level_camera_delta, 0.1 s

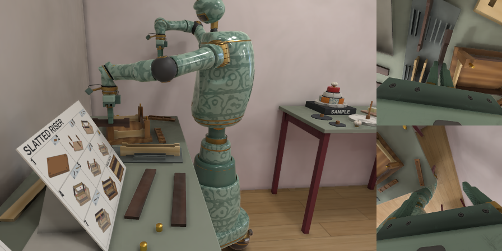R -179 114 1758, 0 100 1, 1 -1 100, 110. L -330 342 1097, -1 100 -1, -18 0 98, 7. Base. Camera 485, 1 31 95, 100 -4 0

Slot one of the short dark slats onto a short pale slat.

R500500500 L523480548501494499493 B500500500
